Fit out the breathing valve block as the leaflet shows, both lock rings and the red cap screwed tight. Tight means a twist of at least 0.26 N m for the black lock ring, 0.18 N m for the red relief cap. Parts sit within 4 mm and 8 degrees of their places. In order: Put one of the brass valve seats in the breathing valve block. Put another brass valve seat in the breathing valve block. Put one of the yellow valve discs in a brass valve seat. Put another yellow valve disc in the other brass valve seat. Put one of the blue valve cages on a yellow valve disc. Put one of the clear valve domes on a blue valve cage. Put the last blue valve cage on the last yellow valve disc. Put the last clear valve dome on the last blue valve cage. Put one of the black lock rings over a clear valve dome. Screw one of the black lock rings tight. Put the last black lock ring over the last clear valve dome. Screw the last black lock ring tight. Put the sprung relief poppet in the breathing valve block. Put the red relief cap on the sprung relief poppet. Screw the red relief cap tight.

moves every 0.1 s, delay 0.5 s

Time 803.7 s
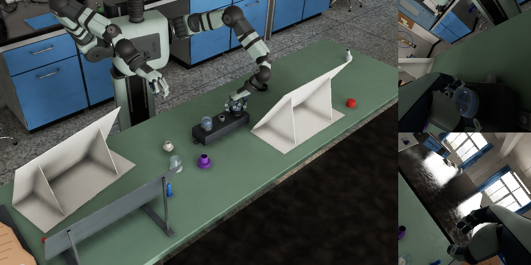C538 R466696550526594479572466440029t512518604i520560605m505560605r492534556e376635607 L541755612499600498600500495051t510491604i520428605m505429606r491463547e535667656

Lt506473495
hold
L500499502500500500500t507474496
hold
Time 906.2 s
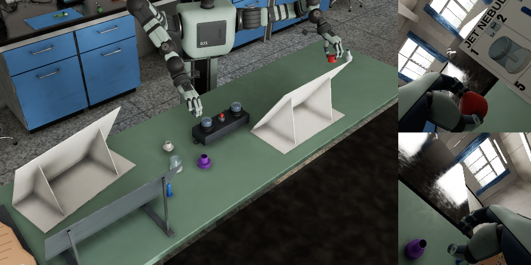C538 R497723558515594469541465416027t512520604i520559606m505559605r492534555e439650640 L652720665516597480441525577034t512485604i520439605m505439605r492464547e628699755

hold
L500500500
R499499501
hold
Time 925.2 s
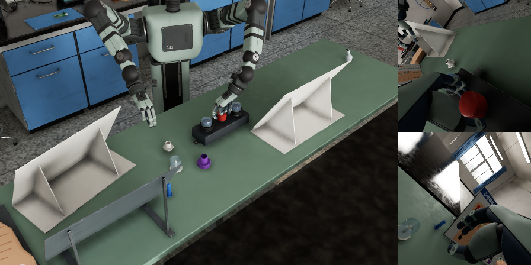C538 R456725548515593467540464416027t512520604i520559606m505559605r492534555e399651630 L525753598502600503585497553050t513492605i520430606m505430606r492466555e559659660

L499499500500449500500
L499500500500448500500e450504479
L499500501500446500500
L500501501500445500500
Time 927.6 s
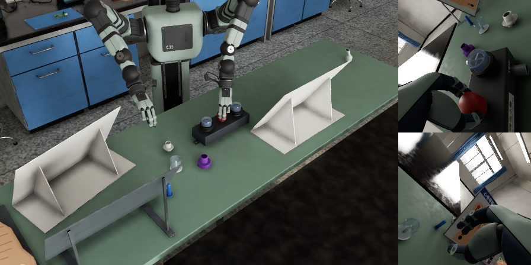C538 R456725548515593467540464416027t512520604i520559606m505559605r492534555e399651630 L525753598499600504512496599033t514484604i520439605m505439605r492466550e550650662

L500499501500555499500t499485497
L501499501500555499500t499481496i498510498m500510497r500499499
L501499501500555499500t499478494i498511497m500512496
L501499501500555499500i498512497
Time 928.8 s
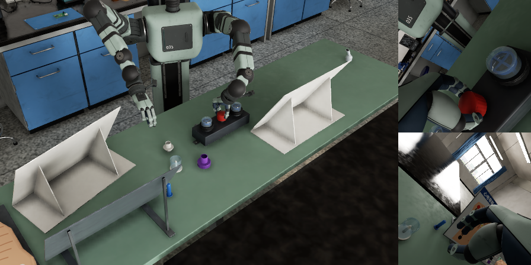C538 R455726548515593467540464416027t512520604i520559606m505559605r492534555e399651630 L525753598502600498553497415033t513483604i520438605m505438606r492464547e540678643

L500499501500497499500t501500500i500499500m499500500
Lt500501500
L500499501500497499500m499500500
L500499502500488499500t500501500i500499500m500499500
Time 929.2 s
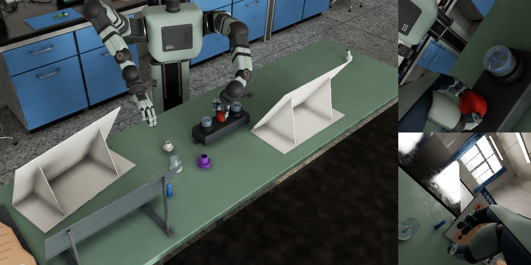C538 R456725548515593467540464416027t512520604i520559606m505559605r492534555e399651630 L525753598502600498552498414033t513483604i520438605m505438606r492464547e540679643

L500499502500476500500t500503500i499497500m500497500
L500499501500462501500t500507500i499493500m501494499r500501502
L500499501501451501500r500502505
L501498501501447500500i500497500r500502506e529476523
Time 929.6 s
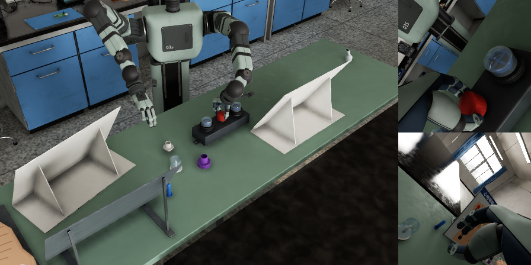C538 R455725548515593467540464416027t512520604i520559606m505559605r492534555e399651630 L525753598502600498554497416037t513485604i520436605m504436606r492464547e540678643

L500498501500446500500r500501505
L500499501499446500500r500500504
L500499501499446501500
L500498501500446501500
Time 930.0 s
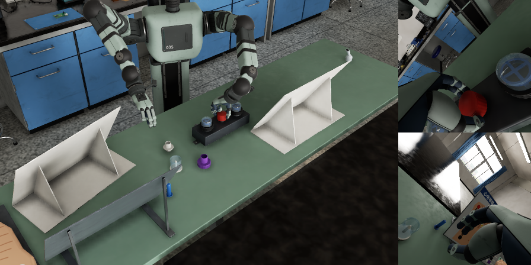C538 R455726548515593467540464416027t512520604i520559606m505559605r492534555e399651630 L525753598503600500585497448046t513489604i520431605m505432605r492464548e546673646

L500499500500447501500
L500499500500446500500
L500499500500446500500
L499499500500448500500
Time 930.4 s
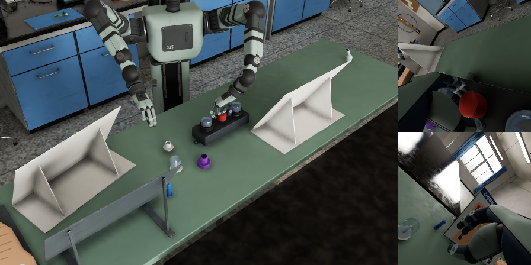C538 R456725548515593467540464416027t512520604i520559606m505559605r492534555e399651630 L525753598502600503592497539050t513492604i520429605m505430605r492466555e559660660

L499499501500449500500
L499500500499448500500
L499500500499448500500
L499500501500448501500
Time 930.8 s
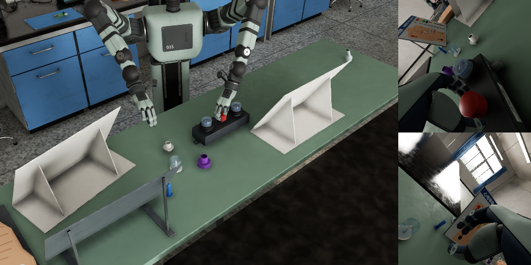C538 R456725548515593467540464416027t512520604i520559606m505559605r492534555e399651630 L525753598500600504543496590050t513492604i520429605m505430605r492466555e559654664

L500500501501446501500
L500501501501445500500
L500501502501447500500t500498500i500501500m500501500
L499501502500463500500t500495500i500504500m500504500
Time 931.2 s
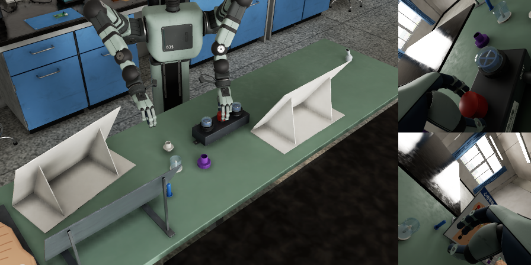C538 R455725548515593467540464416027t512520604i520559606m505559605r492534555e399651630 L525753598498600503466497594050t513492604i520429605m505430605r492466555e543649659

L499501502500483500500t500491500i500508500m500508500
Lt500490500i500510500m500510500
Lt500495500i500502500m500502500
L500499501500511500500t501486498i499506499m500505499r500500498
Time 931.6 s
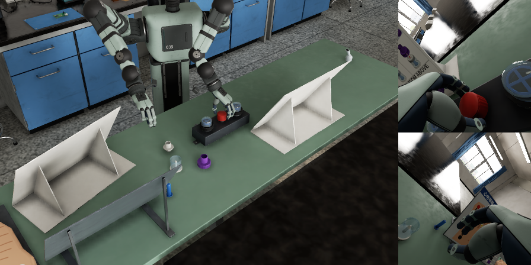C538 R455726548515593467540464416027t512520604i520559606m505559605r492534555e399651630 L525752598497600500408497540050t513492604i520429605m505430605r492466555e524654651

L500499500500525500500t502476494i499511498m500510497e516490506
L501499500500539500500t502473492i499513497m500512496r500500498
L501499500499549500500t502472490i499516496m500515495r500500498
L501498500499554500500r500500498
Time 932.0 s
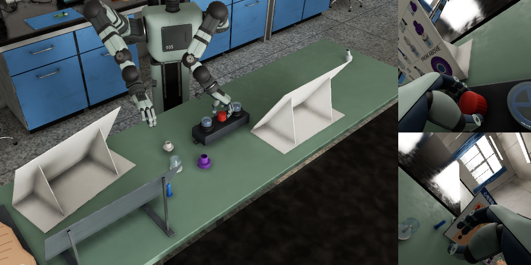C538 R455725548515593467540464416027t512520604i520559606m505559605r492534555e399651630 L525753598497600499401497516036t513485605i520437606m505437605r492466555e518660648

L500498500499554500500t502472491i498514497r500500498
L500498500499553500500t502473492m499513496r500500498
L500498500499552500500t502476493i498512498m500512497r500500498
L501498500499553500500t502477494i499511498m500511497r500500498
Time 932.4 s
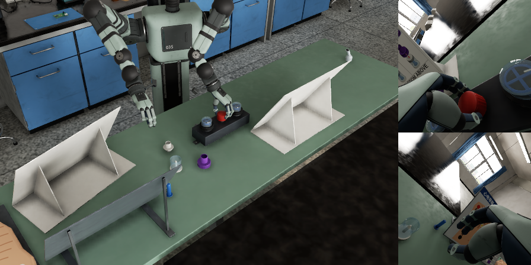C538 R455725548515593467540464416027t512520604i520559606m505559605r492534555e399651630 L525753598497600501424497565033t513483604i520438605m505438605r492466553e528653653

L501498500500554500500t502479494i499510498m500510497r500499498
L500498500499555499500t501481495i499509498m500509497r500499498
L500498500499555500500t500482496m500508498
L500498500500555500500r500499499
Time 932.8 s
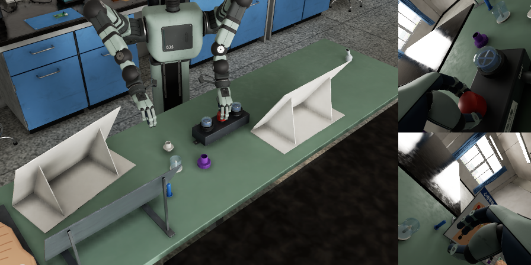C538 R456725548515593467540464416027t512520604i520559606m505559605r492534555e399651630 L525753598499600503496497600033t513483604i520438605m505438605r492466550e548650661

L500499500500555499500
L500499501500555499500t499482495
L500499501500555500500t499481495m500509497
L500499501500555500500t499480495i499511498
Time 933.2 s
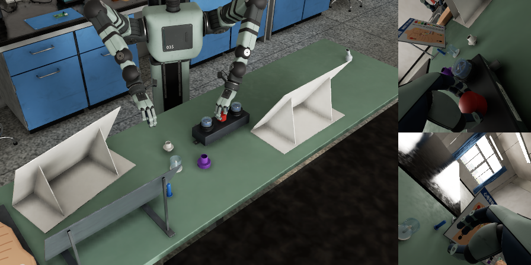C538 R456725548515593467540464416027t512520604i520559606m505559605r492534555e399651630 L525753598501600503563497578033t514483604i520438606m505438605r492465548e559654664

L500499502500555499500t499478494i499512497m500511496
L500499502500555498500
L500500502500554498500
L500499502500538499500
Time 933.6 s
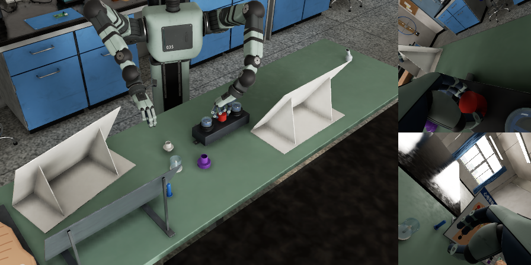C538 R456725548515593467540464416027t512520604i520559606m505559605r492534555e399651630 L525753598503600501600497505033t514483605i520437606m505438606r492464547e556662656

L500499502501516499500t500477493m500512496
hold
hold
hold
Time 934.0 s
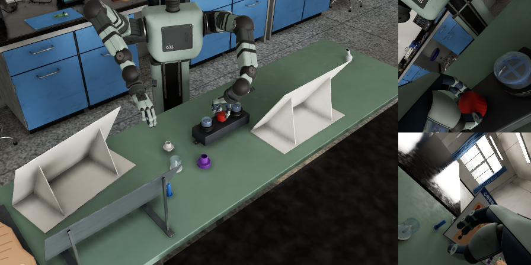C538 R455726548515593467540464416027t512520604i520559606m505559605r492534555e399651630 L525753598503600498571497429033t513483604i520437605m505438605r492464547e545674646

hold
Lt501478494m500511497
hold
L500499503
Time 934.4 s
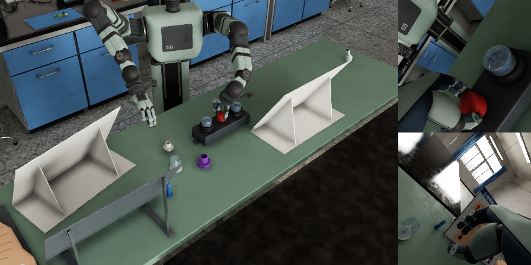C538 R456725548515593467540464416027t512520604i520559606m505559605r492534555e399651630 L525753598502600498552497414033t512483604i520438605m505438605r492464547e539678643

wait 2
L500499502500499500500t501486497i499507499m500507498
L500499502500497500500t500497500i500502500m500502500
Lt500501500i500499500m500499500
L500499502499497500500
L500499501500488500500i500499500m500499500
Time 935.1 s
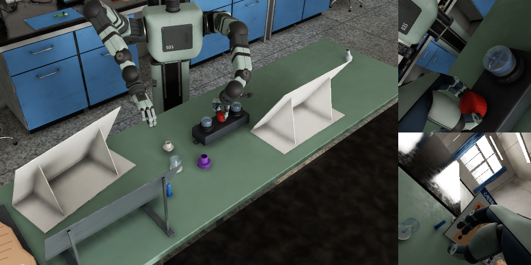C538 R455726548515593467540464416027t512520604i520559606m505559605r492534555e399651630 L525753598503600498552497415033t512483604i520438605m505438605r492464547e539678643

L500499501500477500500t501500500i500499500m500499500
L501499501500463501500t501503500i500496500m500496500
L501498502500452501500t501508500i500493500m500493500r500501503
L501498502500448501500t500507500r500502505e529476523
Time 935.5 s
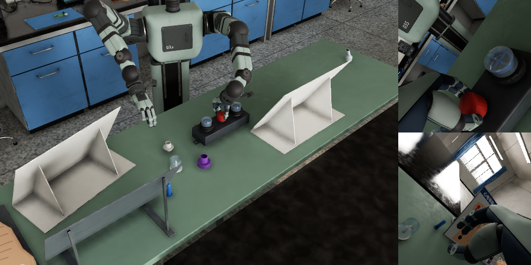C538 R455725548515593467540464416027t512520604i520559606m505559605r492534555e399651630 L524753598503600499554497416036t512485605i520437605m505437606r492464547e540678643

L500498501500448500500t500503500m500497500r500502506
L500499500500448500500i499500500
L500499500499448501500r500500503e521483524
L500499500499448501500r500500502
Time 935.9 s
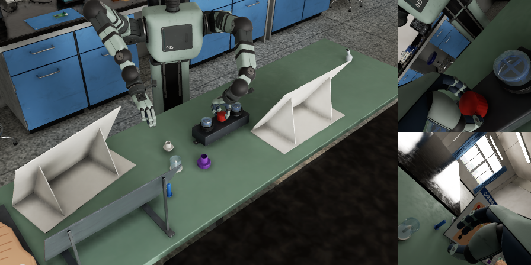C538 R455726548515593467540464416027t512520604i520559606m505559605r492534555e399651630 L524753598503600500580497440039t512487605i521435605m505435605r492464547e545673646

L500498500500447500500
L500498501500447500500
L499499501500448500500
L499500500500449501500
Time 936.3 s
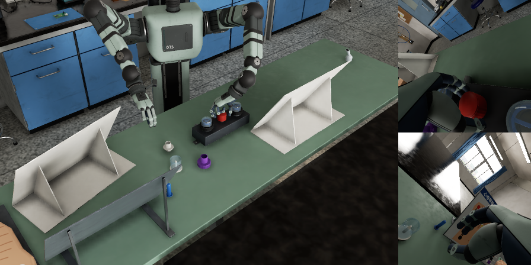C538 R456725548515593467540464416027t512520604i520559606m505559605r492534555e399651630 L525753598503600503599497516050t512492605i520430605m505430605r492466553e556662656

L499500500499449501500
L500499500500450500500e458494483
L499499500500450500500
L499500501500449500500
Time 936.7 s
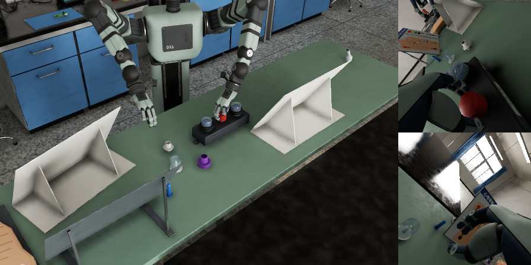C538 R456725548515593467540464416027t512520604i520559606m505559605r492534555e399651630 L525753599501600504556496583050t512492605i520430605m505430605r492466555e560655664

L500500501500447500500
L500501501501446501500
L500501501501447501500i500501500m500501500
L500501502500464500500t500496500i500504500m500505500
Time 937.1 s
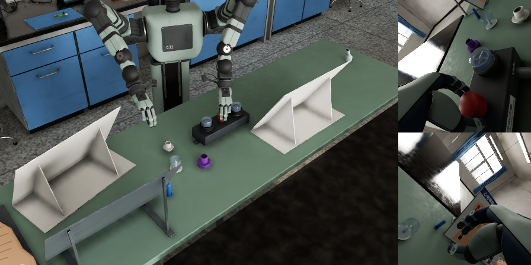C538 R455725548515593467540464416027t512520604i520559606m505559605r492534555e399651630 L525753599498600503472496596050t512492605i520430605m505430605r492466555e540650658

L499500502500484500500t500492500i500508500m500508500
Lt500490500m500505500
Lt500496500i500505500m500505500
L500500502500505500500i500499500m500501500
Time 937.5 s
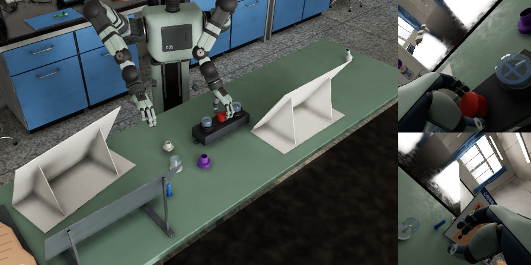C538 R455725548515593467540464416027t512520604i520559606m505559605r492534555e399651630 L525753598497600501417497555050t512492605i520430605m505430605r492466555e526654652

L500500501500511500500t501492498i500505499m500504498
L500499501500525500500t501481495i499510498m500509497r500500498
L500499500499540500500t501478494i499513497m500511496
L500498500499547500500t501482496i499511498m500510498r500500497
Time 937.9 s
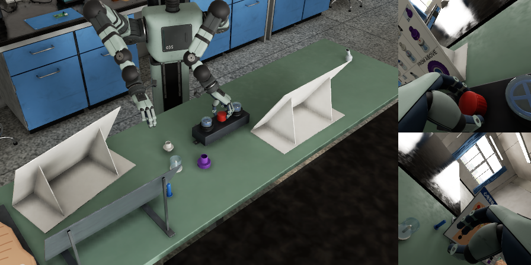C538 R455726548515593467540464416027t512520604i520559606m505559605r492534555e399651630 L524753598497600499403497524037t512485605i520436605m505436606r492466555e520659649

L500498501499548500500t502483496i499510498
L500498500499548500500r500500498e547494516
L500498500500549500500r500500498
L500498501500548499500t502481495m501509497r500500498
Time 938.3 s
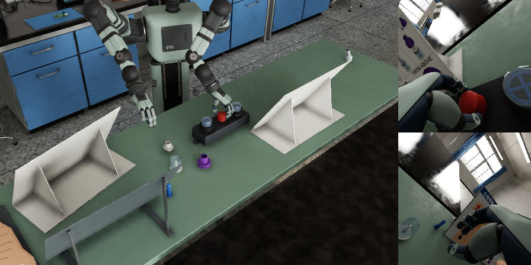C538 R455726548515593467540464416027t512520604i520559606m505559605r492534555e399651630 L524753598497600501410497543034t513483604i520437605m505437605r492466555e523656651

L500498500499548499500
L500498500499549500500t501478494i499511498m500510497r500499498
L499498501499549500500t502475492i498512497m500511496
L499498501499549500500t502474492i498513497m500512496r500499498
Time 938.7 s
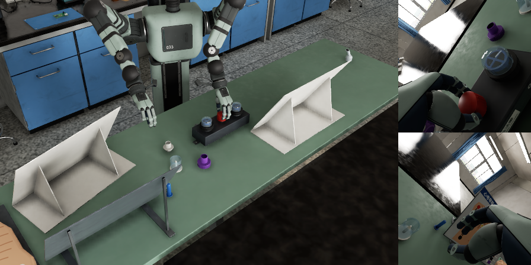C538 R456725548515593467540464416027t512520604i520559606m505559605r492534555e399651630 L525753598498600503461497592033t512483604i520438605m504438605r492466552e539650658

L499498500500549500500t502475492
L499498501500549499500t501476493r500499499
L499498501499547499500t500477493i499512497m500511496
L499498501500532500500t500478494m500510497r500499499
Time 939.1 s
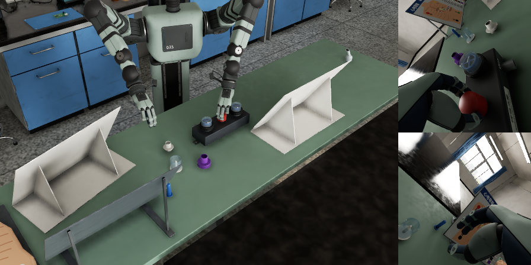C538 R456725548515593467540464416027t512520604i520559606m505559605r492534555e399651630 L525753598500600504534496594033t513483604i520438605m505438605r492466549e557653664

L499498502500512500500t500479494i499511498
L499498502500502500500t500482495i498510498m500509497
Lt499488497i499507499m500506498
L500498501500501500500
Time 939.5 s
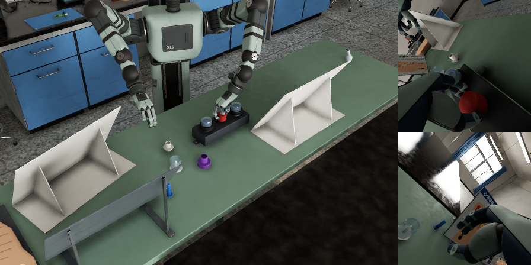C538 R456725548515593467540464416027t512520604i520559606m505559605r492534555e399651630 L525753598503600502593497538033t514483604i520438605m505438605r492464547e558661658

L500498501500508500500t500487497i499507499
L500499502500518500500t500485497i499508499m500507498
L499499502500523500500t500483496i498509498m500508497
L499499501500524499500t500482496i499510498m500509497
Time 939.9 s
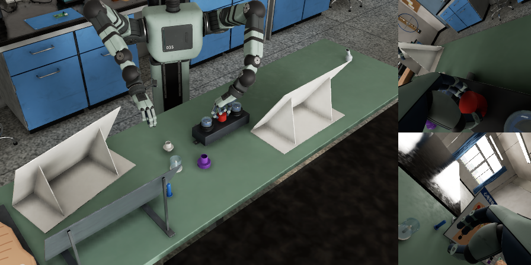C538 R456725548515593467540464416027t512520604i520559606m505559605r492534555e399651630 L525753598503600502598497519033t513483604i520437605m505438605r492464547e557662657

L500499502500524499500
L500499502500524500500
L500499502500524500500
L500499502499524500500
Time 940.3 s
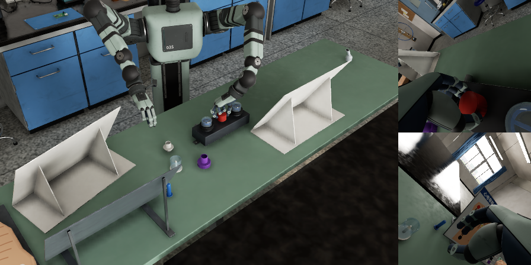C538 R456725548515593467540464416027t512520604i520559606m505559605r492534555e399651630 L525753598503600501600497505034t513483604i520437605m505437605r492464547e556664655

L500499502500524500500t501479495i498511498m500509497
L500499502500524499500t501477493i498512497m500511496
L500499502500524499500t500474492i498514497m500512496
L500500503500524500500
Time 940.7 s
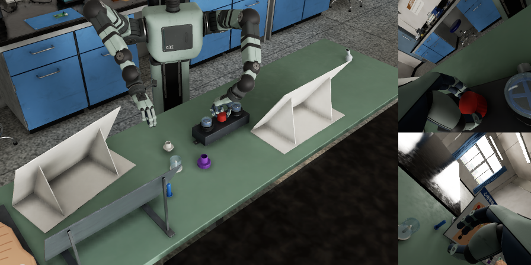C538 R455726548515593467540464416027t512520604i520559606m505559605r492534555e399651630 L524753598503600501595497469033t513483604i520438605m505438605r492464547e551669650

L501500503500525500500t497474492
L501500503500524500500t495475492m501510497
L501500503500517500500
Lt492477493i500513497m502509497
